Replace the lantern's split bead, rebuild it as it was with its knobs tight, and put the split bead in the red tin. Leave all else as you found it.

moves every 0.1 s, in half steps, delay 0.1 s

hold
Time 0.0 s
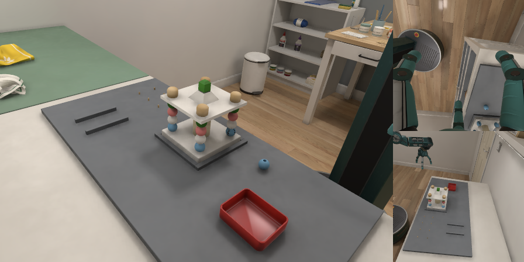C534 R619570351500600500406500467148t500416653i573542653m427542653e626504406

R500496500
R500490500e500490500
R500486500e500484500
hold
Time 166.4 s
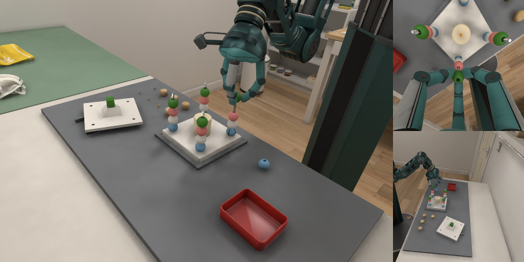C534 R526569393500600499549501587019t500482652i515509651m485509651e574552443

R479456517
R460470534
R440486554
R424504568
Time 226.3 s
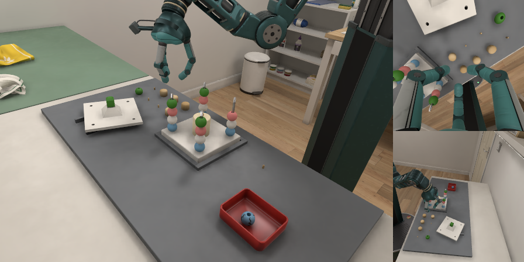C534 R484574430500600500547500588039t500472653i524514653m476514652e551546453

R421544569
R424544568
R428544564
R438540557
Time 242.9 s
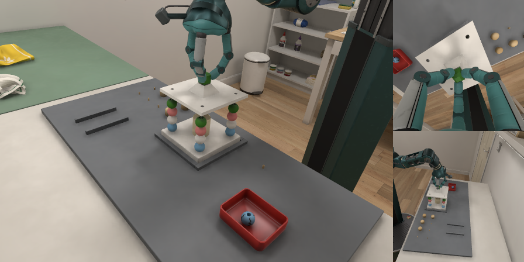C534 R507558394501600500531500595017t500483651i513507651m485509651e566520443

R500510500t499517491m517483487
R500510500t499517491m517483487
R500510500t499517491m517483487
R500510500t499517491m517483487
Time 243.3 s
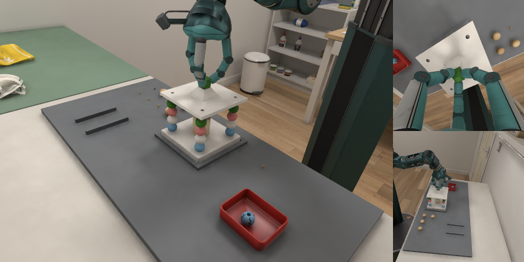C534 R507560394501600500531500595017t500483651i513507651m485509651e567521444

R500510500t499517491m517483487
R500508500t499517491i491496496m517482487
R500506500t499517491m517482487
Rt499517491i492496496m517483488
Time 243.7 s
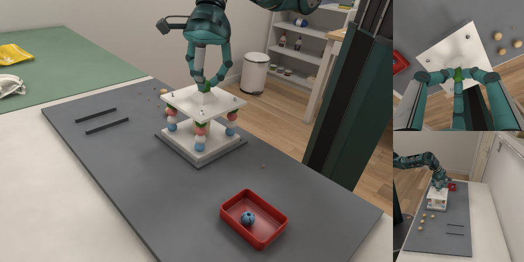C534 R507562394501600500531500595017t500483651i513507651m485509651e567521444

Rt499517491i492496496m516483488
Rt499517491m517482487
R498500499t499517491i492496496m517482487
Rt499517491i492496496m516482488
R500500500t499517491i492496496m516482487
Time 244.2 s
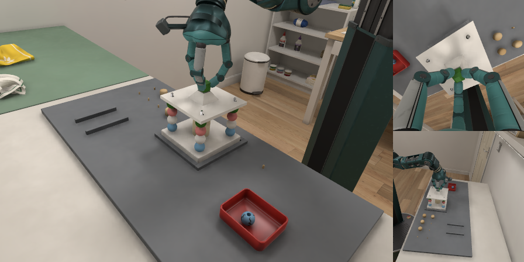C534 R507562394501600500531500595017t500483651i513507651m485509651e567521444

Rt499517491m516482488
Rt499517491i492496496m517482487
R500502500500498500500t499509496i496498498m509491494
R500502500502494501500t500501500i499500500m501500500
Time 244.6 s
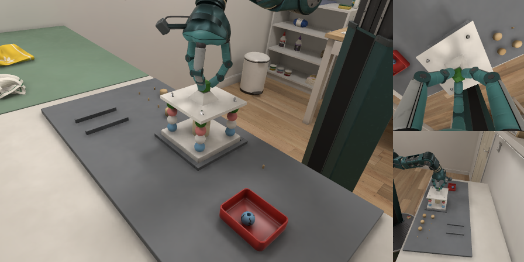C534 R507562394501600500531500595017t500483651i513507651m485509651e567521444

R502500501502492501500t500499500i501500500m499500500
R502496501t500499500i501501500m499501500
R500484500t500498500i502501500m499501500
R500470500t500498500i502501500m498501500
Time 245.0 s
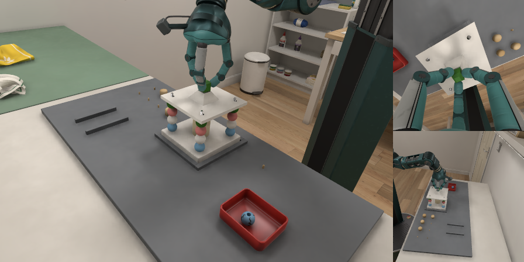C534 R507562394500600500528500596021t500480652i514508651m482510652e567521444

R496462505t500493500i508504501m494504500
R491460514i508505501
R479474526500498500500i507504501
R465500541m498501501
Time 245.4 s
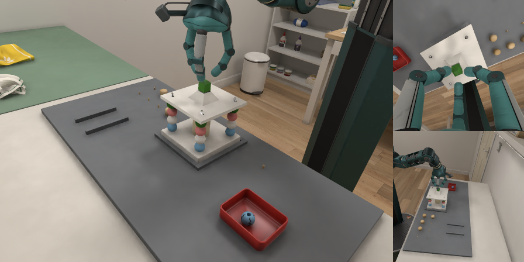C534 R506555395500600500528500596033t500474652i520512652m478513652e565520443

R454528556500498500500t500499500
R449548567500498500500
R447562570500496500500
R449570567500496500500
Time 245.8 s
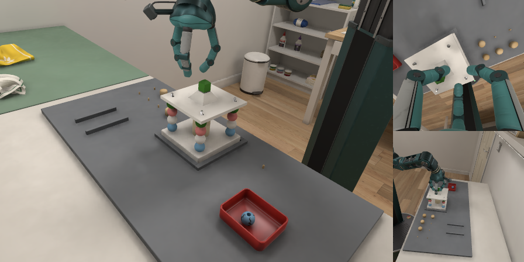C534 R498559406500600500526500597038t500472652i523514652m476514653e562520446

R453576560499496502500
R457584555501496503500
R466586546
R477584531500498500500
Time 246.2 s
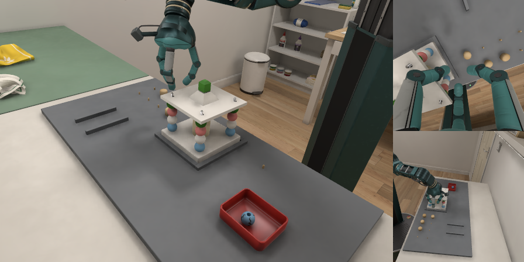C534 R488575419500600500523500597039t500472652i524514652m476514653e557518450

R487570518500498500500
R494550508
R498528504
hold
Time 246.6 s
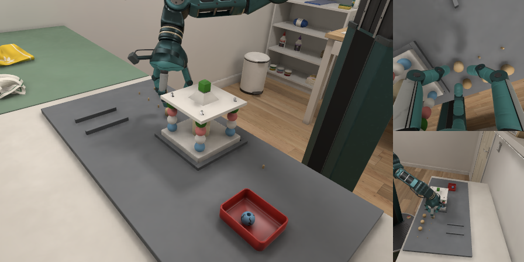C534 R485590424500600500522500598039t500472652i524514652m476514653e552516451

hold
hold
R500500500500498500500
hold
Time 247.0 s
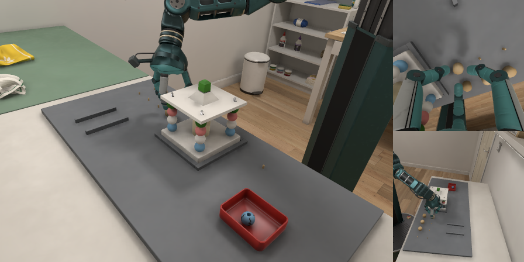C534 R485591424500600500522500598039t500472652i524514652m476514653e551516451

hold
R499508497
R499514497
R501520498
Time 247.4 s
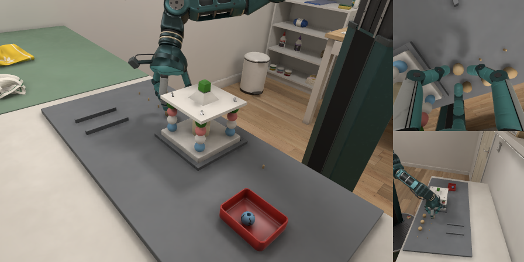C534 R485592423500600500521500598039t500472652i524514652m476514653e551516451

R500522500t500502501i498499501m503498500
R500522500t500507501i494496501m508495500
R500518500t500504500i498499500m502499499
R500514500t500506498i492496497m508496497
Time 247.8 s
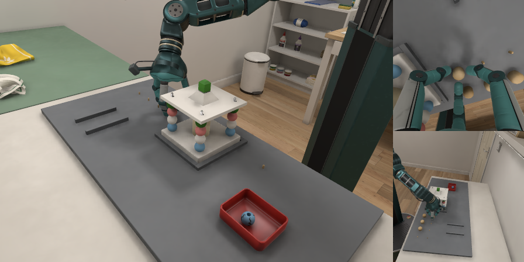C534 R485597423500600500521500598030t500476653i521512653m480511653e549515450

R500510500t500503500i497498500m503499500
Rt500504500i496498500
R500502500t500503501i502501501m497501501
Rt500504498i494496497m506496497
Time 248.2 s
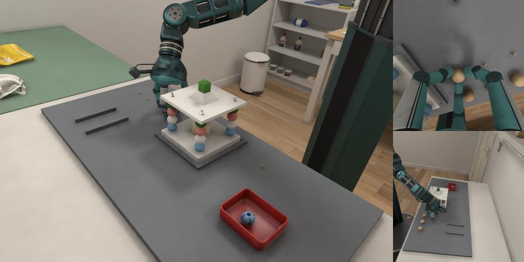C534 R485598423500600500521500598024t500480653i518510653m482510653e548514450

Rt500509495i487492493m514492492
hold
Rm512493494
hold
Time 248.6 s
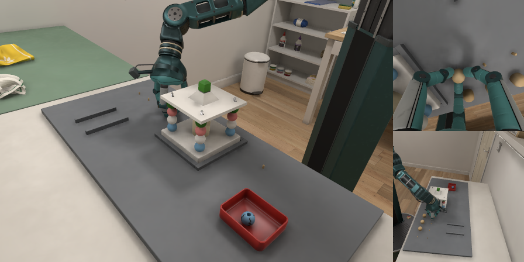C534 R484598423500600500521500598021t500481652i516509652m484509651e548514450

R500494500
R500486500m512493494
R500476500497500501500
R500466500497498501500
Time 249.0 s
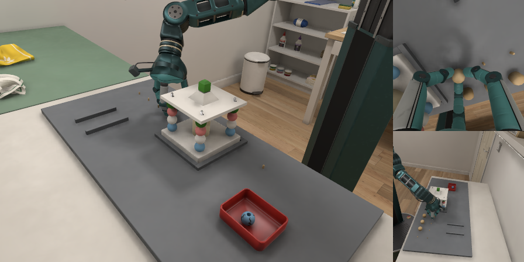C534 R485597423500600500521500598021t500481651i516509652m484509651e548514450

R501456498500486500500
R502450496501472498500
R502446492500464500500t500509496i487493493m513493494
R502446486500462500500t500510495i486492492m514492492
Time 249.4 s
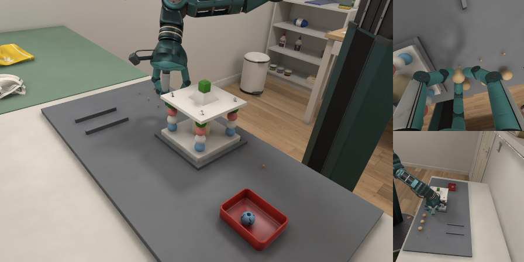C534 R485587423500600499508501600021t500481651i516509652m484509651e550515451

R503448479500462500500t500511495i484492491m516491492
R503450475501464498500t500512494i483491490m517491490
R505452469501464498500
R507456466501462498500i483491491m517491491
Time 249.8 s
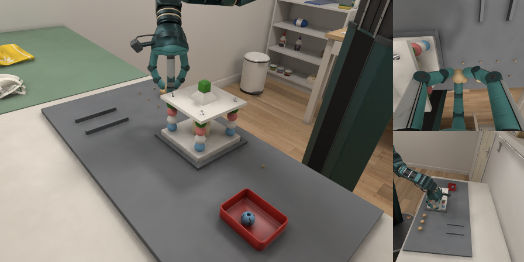C534 R485577418500600500482500598020t500482651i516509651m484509651e547514449

R507458461500462500500i483491491
R506462459500464500500
R507462457500464500500
R509466458501462498500
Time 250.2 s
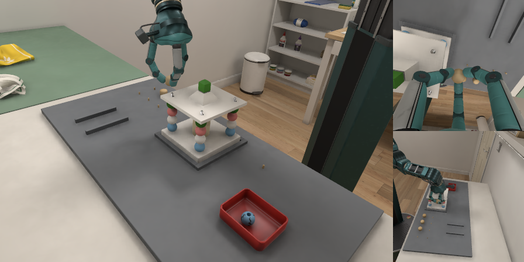C534 R487568410499600500456500590020t500482651i516509651m484509651e543511445

R508466455499462497500
R508468453498464499500
R508472455500466500500
R508480460500470500500
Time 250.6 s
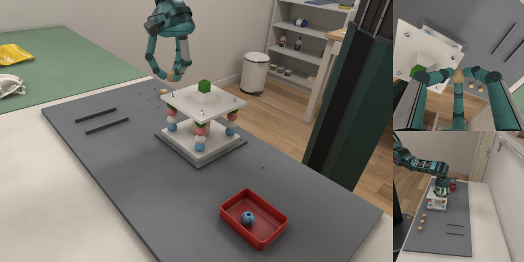C534 R488561401500600499434501575020t500482651i516509651m484509651e539506439

R505490471500478500500
R502500486500488500500
R502502496501494498500
hold
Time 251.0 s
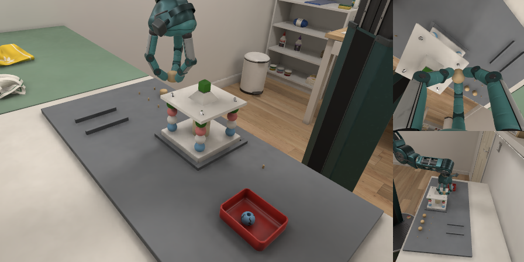C534 R489560396500600500424500565020t500482651i516509651m484509651e536503434

hold
hold
R497512497499500502500
R495526496
R497532497499500502500
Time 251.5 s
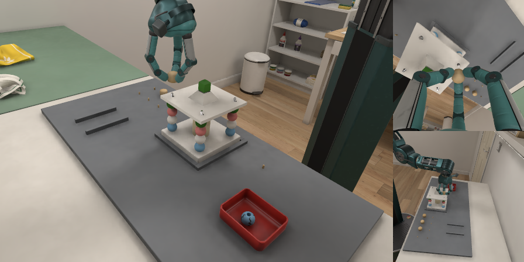C534 R489560396500600500424500565020t500482651i516509651m484509651e536502434

R498528499i483492491
R500522500
R500516500
R500512500
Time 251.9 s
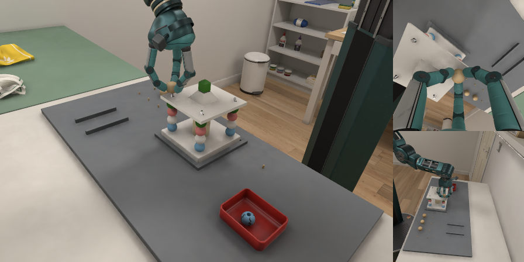C534 R489566395500600500424500565020t500482651i516509651m484509651e535502433

R500510500i483492491
Ri483492491
Ri483492491
Ri483492491
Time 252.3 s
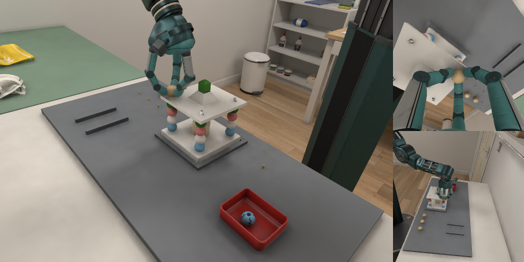C534 R489568395500600499424500565020t500482651i516509651m484509651e535501433

Ri483492491
R500502500500508500500i483492491
R500502500500542500500i483492491
R500502500500580500500i483492491
R500502500500600500500i484492491
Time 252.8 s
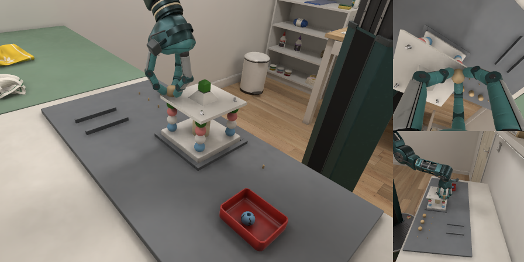C534 R489568395499600500437500578020t500482651i516509651m484509651e537503434

R500502500500606500500i484492491
R500502500500608500500i483492491
R500502500499608502500i483492491
R500502500499606502500i483492491
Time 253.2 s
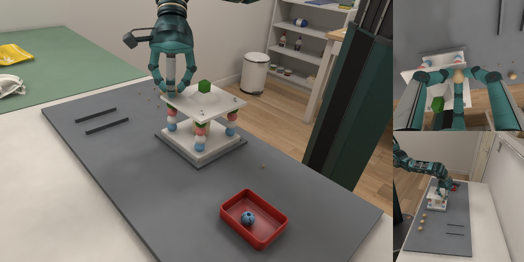C534 R489568395500600501507499600020t500482651i516509651m484509651e548512439

R500502500499602502500t500509496i487494494m513493494
R498502499499584502500t500503499i496498498m504497498
R498502499499556502500t500499500i501500500m499500500
R498502499500512500500t500499500
